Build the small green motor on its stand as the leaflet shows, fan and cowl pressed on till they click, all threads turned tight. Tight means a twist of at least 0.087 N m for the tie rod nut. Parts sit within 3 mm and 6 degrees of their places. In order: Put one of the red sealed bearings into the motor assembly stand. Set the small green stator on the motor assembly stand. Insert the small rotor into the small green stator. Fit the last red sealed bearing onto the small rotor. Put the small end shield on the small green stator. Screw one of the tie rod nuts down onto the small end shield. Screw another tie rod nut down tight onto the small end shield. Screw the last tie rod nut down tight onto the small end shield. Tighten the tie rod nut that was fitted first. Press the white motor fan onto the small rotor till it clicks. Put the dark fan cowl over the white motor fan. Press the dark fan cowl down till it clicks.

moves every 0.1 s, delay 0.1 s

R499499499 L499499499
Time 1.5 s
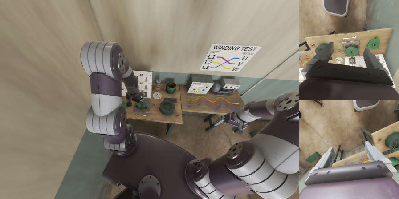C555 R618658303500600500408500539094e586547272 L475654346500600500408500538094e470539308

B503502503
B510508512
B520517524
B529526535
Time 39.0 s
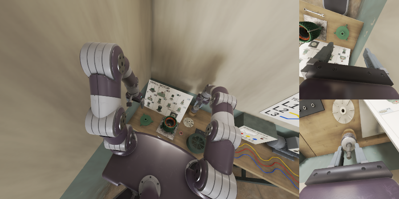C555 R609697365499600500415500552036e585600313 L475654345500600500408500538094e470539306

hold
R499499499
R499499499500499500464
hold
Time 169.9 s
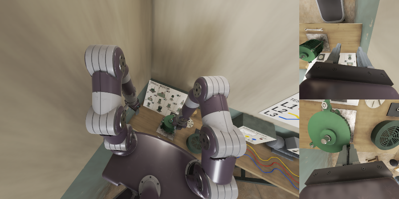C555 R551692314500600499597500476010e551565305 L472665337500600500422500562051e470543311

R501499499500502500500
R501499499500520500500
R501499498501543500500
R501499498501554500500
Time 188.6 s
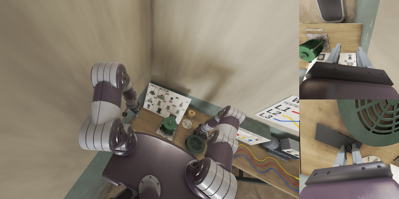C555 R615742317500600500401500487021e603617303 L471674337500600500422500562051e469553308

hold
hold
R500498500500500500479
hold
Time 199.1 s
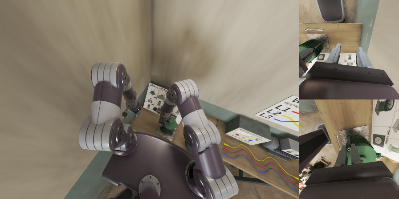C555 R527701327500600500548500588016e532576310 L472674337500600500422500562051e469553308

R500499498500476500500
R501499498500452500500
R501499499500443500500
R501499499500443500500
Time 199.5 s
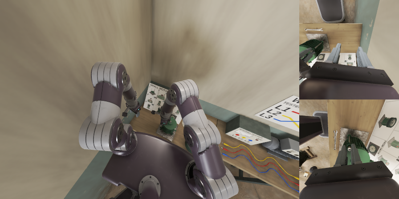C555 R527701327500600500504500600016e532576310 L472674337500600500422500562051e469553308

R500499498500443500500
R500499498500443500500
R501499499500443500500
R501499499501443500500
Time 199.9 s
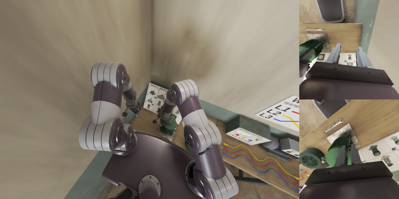C555 R527701327500600500425500567016e532576310 L472674337500600500422500562051e469553308

R500499499501443500500
R500499499500443500500
R501500498500443500500
R501500498500443499500
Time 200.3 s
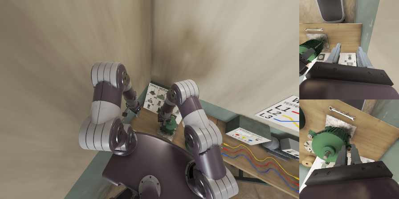C555 R527700327500600500401500486016e532576310 L472674337500600500422500562051e469553308

R501499499500443499500
R500499499500444500500
R500499498500443500500
R501499498500444500500
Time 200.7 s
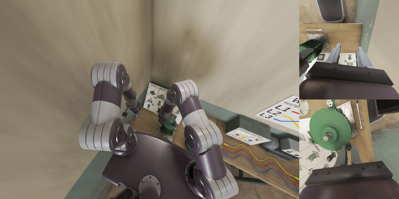C555 R527701327500600500447500415016e532576310 L472674337500600500422500562051e469553308

R501499499500444500500
R501499499501443500500
R501499499501443500500
R500499499500443500500
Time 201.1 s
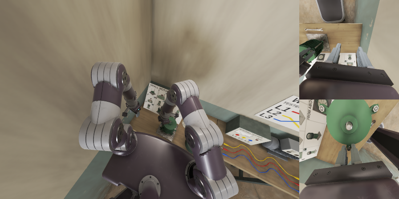C555 R527701327500600500531500405016e533576310 L472674337500600500422500562051e469553308

R500499498500443499500
R501499498501444500500
R501500498500444500500
R501500499500447500500
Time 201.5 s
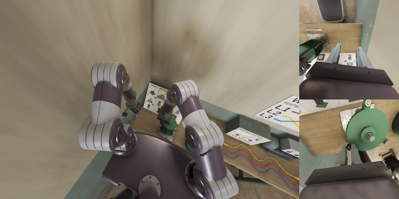C555 R527700327500600500593500463016e533576310 L472674337500600500422500562051e470553308

R500499499500467500500
R500499499500489500492
hold
R501499498501505500500
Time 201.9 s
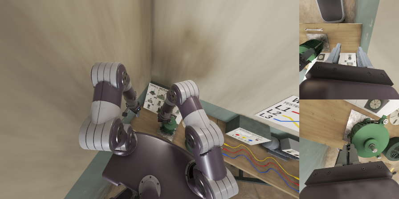C555 R527701327500600500600500502010e532576310 L472674337500600500422500562051e469553308

R501499498501525500500
R501499498500546500500
R501499498500555501500
R501499498500557501500
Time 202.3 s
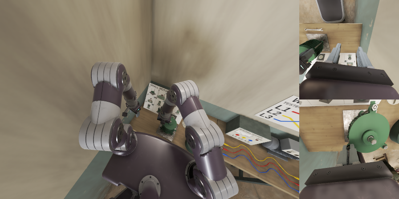C555 R527701327500600500590500456009e533576309 L472674337500600500422500562051e470553308

R501499498500557500500
R501499498500557500500
R501499498500556500500
R501499498499557500500
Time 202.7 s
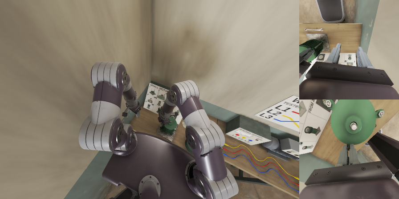C555 R527701327500600501524501403009e533576309 L472674337500600500422500562051e470553308

R501499498499557501500
R501499498500556500500
R501499498500556500500
R501499497500557500500
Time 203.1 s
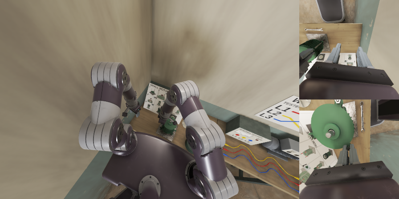C555 R527701327500600500442500419009e533576309 L472674337500600500422500562051e470553308

R501499497500557500500
R501500497500556500500
R501500497500557501500
R501500497499557501500
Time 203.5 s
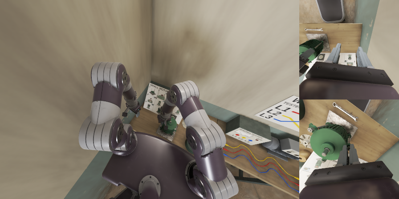C555 R527701327500600501400500493009e533576309 L472674337500600500422500562051e470553307

R501500497499557501500
R500500497500557500500
R500500497500557500500
R500500497500557501500
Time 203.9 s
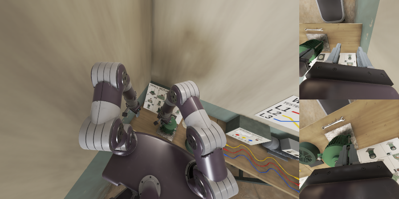C555 R527701327500600501430500572009e533576309 L471674337500600500422500562051e469553308

R500500497500557501500
R500500498499557500500
R500500498499557500500
R500500498500553501507
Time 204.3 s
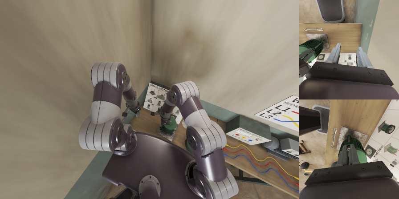C555 R527701327500600500511500599009e533576309 L471674337500600500422500562051e469553308

R500500498501532501500
R500499499500510500500
hold
R501499499500500500500
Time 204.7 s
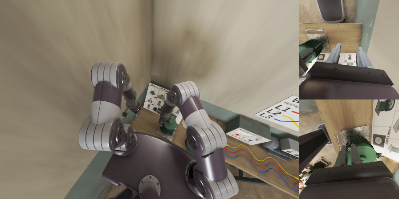C555 R527701327500600500548500587016e533576309 L472674337500600500422500562051e469553308

hold
hold
R500499498501476500500
R500499498501451500500
R501499499500443500500
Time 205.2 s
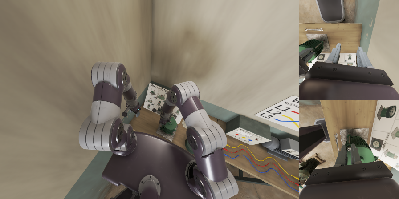C555 R527701327500600500525500597016e533576309 L472674337500600500422500562051e469553308

R501499499500444500500
R501500498500443499500
R500500498500442499500
R500499499500444500500
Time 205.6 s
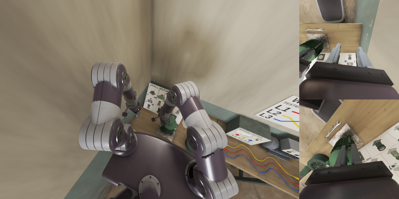C555 R527701327500600500441500581016e533576309 L472674337500600500422500562051e469553308

R501499499500444500500
R501499498500443500500
R501499498500443500500
R501499499500443500500
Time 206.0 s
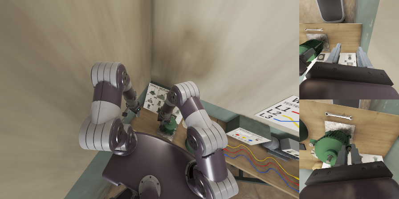C555 R527701327500600500400500508016e533576309 L472674337500600500422500562051e469553308

R500499499500443500500
R500499499501443499500
R500499499501443499500
R501499498500444500500
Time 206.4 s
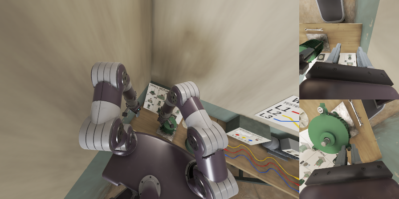C555 R527701327500600501430501428016e533576308 L472674337500600500422500562051e469553308

R501499498500443500500
R501500499500443500500
R500500499500443499500
R500499499500444499500
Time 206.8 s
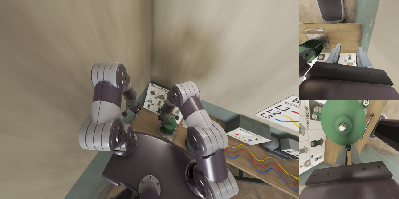C555 R527701327500600500510500400016e533576308 L472674337500600500422500562051e469553308

R500499499500443500500
R501499498501443500500
R501499498501443500500
R501499499500443500500
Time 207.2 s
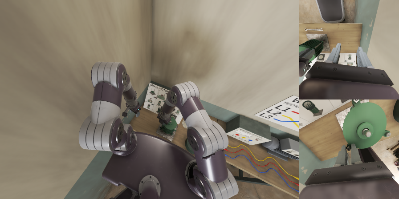C555 R527701327500600501583500444016e533576308 L472674337500600500422500562051e469553308

R501499499500448500500
R500499499500468500500
R500499498500489500492
hold
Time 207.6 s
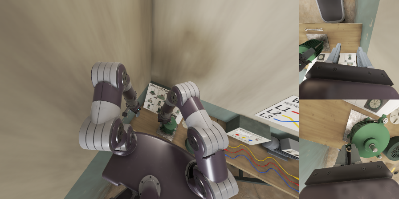C555 R527701327500600500600500502016e533576308 L472674337500600500422500562051e469553308

hold
hold
R501500499500504500500
R501500499500524500500
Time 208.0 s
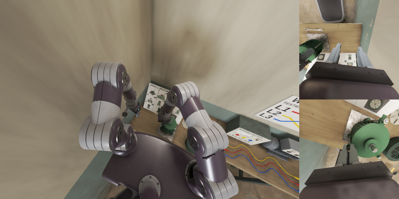C555 R527701327500600500600500501009e533576308 L472674337500600500422500562051e469553308

R501500499500546500500
R501500499500555500500
R501500499500557500500
R501500499500557500500
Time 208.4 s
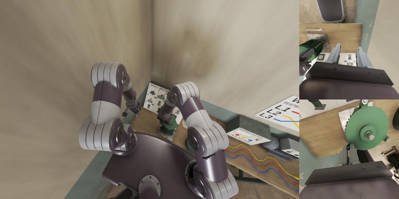C555 R527701327500600500578500438009e533577308 L472674337500600500422500562051e470553308

R501500499500557500500
R501500498500557500500
R502500498500556500500
R502500498500556500500
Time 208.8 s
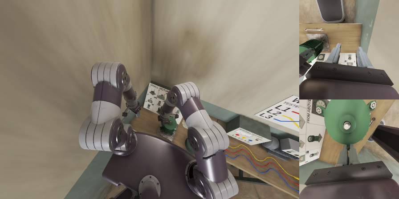C555 R527701327500600500503500400009e533577308 L472674337500600500422500562051e470553308

R502500498500557500500
R502500497500557500500
R502500497500557500500
R501500497500556500500
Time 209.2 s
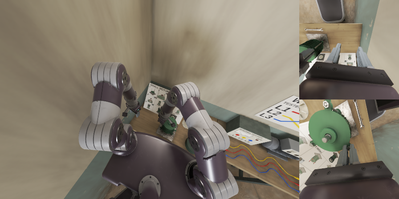C555 R527701328500600501425500434009e533577308 L472674337500600500422500562051e470553308

R501500497500557501500
R501500497500557501500
R501500497499557500500
R501500497499557500500
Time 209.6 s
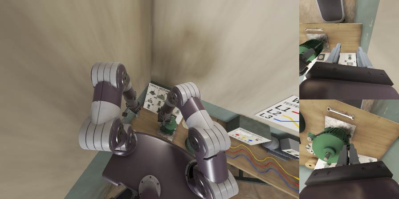C555 R527701328500600501401500515009e533577307 L472674337500600500422500562051e469553308

R500500497500556501500
R500500497500557501500
R500500497499556500500
R500500497499556500500
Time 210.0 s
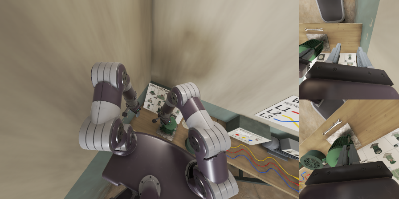C555 R527701327500600500448500585009e533577307 L471674337500600500422500562051e469553308

R500500497500557501500
R500500497500557501500
R500500498500553500506
R500500498500533500500
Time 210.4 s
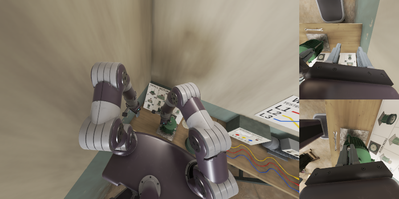C555 R527701327500600500531500595009e533577307 L471674337500600500422500562051e469553308

hold
hold
hold
hold
R500499499500476500500
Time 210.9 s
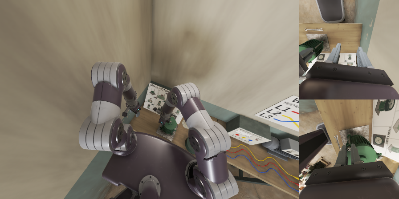C555 R527701327500600500548500588015e533577307 L472674337500600500422500562051e469553308

R500499498500452500500
R500499498500444500500
R501499499500443500500
R501499499500443500500
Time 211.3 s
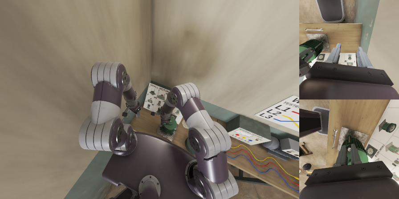C555 R527701327500600500492500600015e533577307 L472674337500600500422500562051e469553308

R501499498500443500500
R500499498500443500500
R500499499501443500500
R501500499501443500500
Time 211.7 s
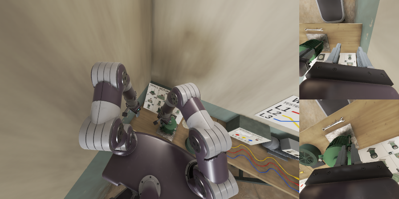C555 R527701327500600500419500558015e533577307 L472674337500600500422500562051e469553308

R501500498500443499500
R501499499500443499500
R500499499500444500500
R500499499500443500500
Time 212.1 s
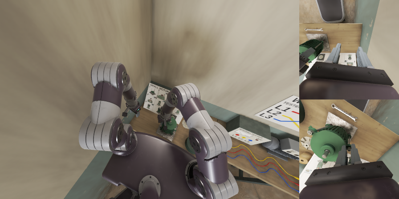C555 R527701327500600500403500475015e533577307 L472674337500600500422500562051e469553308

R501499499500443500500
R501499498500443500500
R501499498500443500500
R500499499501443499500
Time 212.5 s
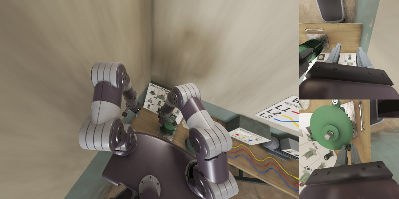C555 R527701327500600500456500410015e534577307 L472674337500600500422500562051e469553308

R500500499501443500500
R500500498500443500500
R501499498500443499500
R501499499500443500500
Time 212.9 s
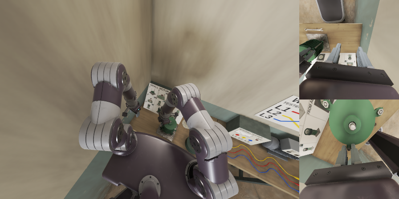C555 R527701327500600500541500409015e533577307 L472674337500600500422500562051e469553308

R501499499500444500500
R501499498501443500500
R500499498501447500500
R500499499500467500500
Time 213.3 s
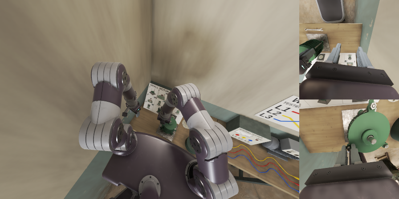C555 R527701327500600500596500473015e533577307 L472674337500600500422500562051e469553308

R501499499500489500493
hold
hold
hold
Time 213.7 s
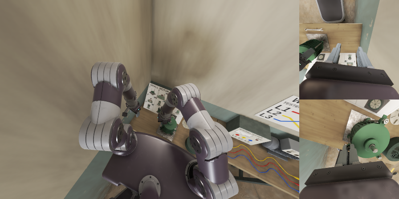C555 R527701327500600500600500502009e534577307 L472674337500600500422500562051e470553308

R501499499500504500500
R501500499500524500500
R501500499500546500500
R501500498500555500500
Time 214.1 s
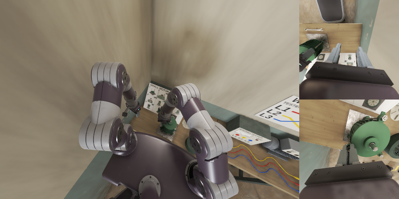C555 R527701327500600500599500486009e534577307 L472674337500600500422500562051e470553308

R501500498500557500500
R501500498500557500500
R501500498500557500500
R501500498500557500500
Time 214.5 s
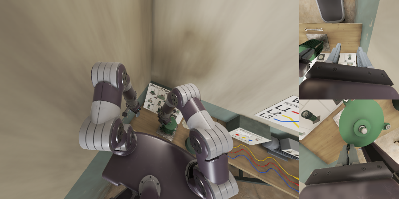C555 R527701327500600500554500416009e534577306 L472674337500600500422500562051e470553308

R501500498500557500500
R501500498500557501500
R501500498500557501500
R501500498499556500500
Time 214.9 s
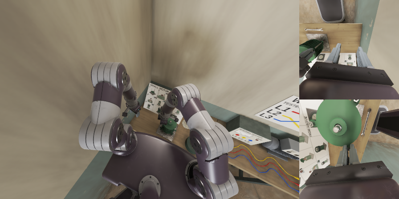C555 R527701327500600501470501405009e534577306 L472674337500600500422500562051e470553308

R501500497499556500500
R501500497500557500500
R501500497500557500500
R501500497500556501500
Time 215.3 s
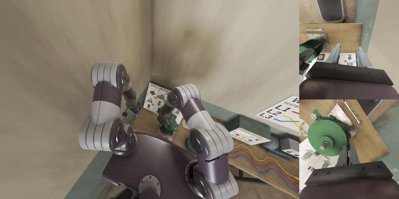C555 R527701327500600501408500462009e533577306 L472674337500600500422500562051e470553308

R501500497500556501500
R501500497499557501500
R500500497499557500500
R500500497500557500500
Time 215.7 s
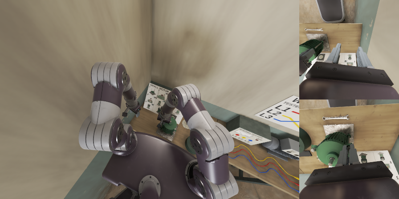C555 R527701327500600501411500546009e534577306 L472674337500600500422500562051e469553308

R500500497500557501500
R500500497500557501500
R500500497500556500500
R500500498500556500500
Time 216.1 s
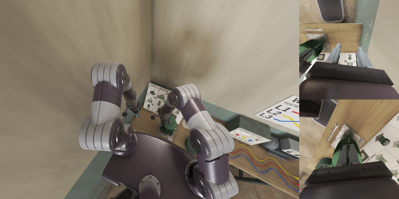C555 R527701327500600500478500598009e533578306 L471674337500600500422500562051e469553308

R500500498500553501506
R500500498500533501500
R500499499500511500500
R500499499500502500500
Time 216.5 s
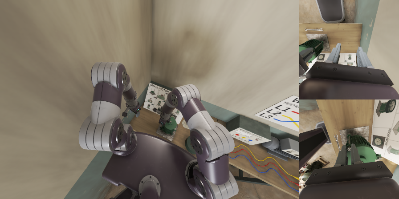C555 R527702327500600500547500588015e534578306 L472674337500600500422500562051e469553308

hold
hold
R501499499500475500500
R501499499500451500500
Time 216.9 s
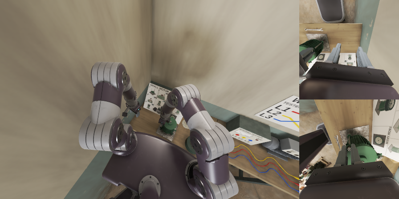C555 R527702327500600500549500587015e534578306 L472674337500600500422500562051e469553308

R501499499501444500500
R500499498501443500500
R500499498500443500500
R501499499500443500500
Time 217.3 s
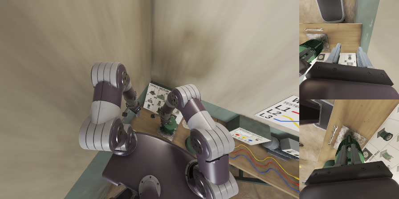C555 R527701327500600501471499596015e534578306 L472674337500600500422500562051e469553308

R501499499500443500500
R500499499500443499500
R500500499500443499500
R500500499500443500500
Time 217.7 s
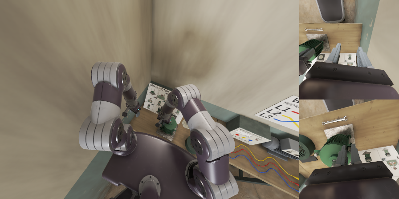C555 R527701327500600500408500540015e534578306 L472674337500600500422500562051e469553308

R501499499500443500500
R501499499500443500500
R501499498500443500500
R501499498501443500500
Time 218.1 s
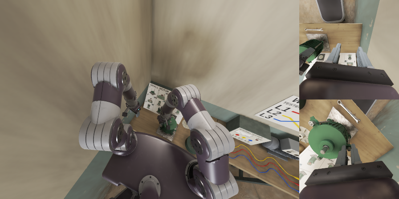C555 R527702327500600500411500455015e534578306 L472674337500600500422500562051e469553308

R500499499501443500500
R500499499500443499500
R501499498500443499500
R501500498500444500500
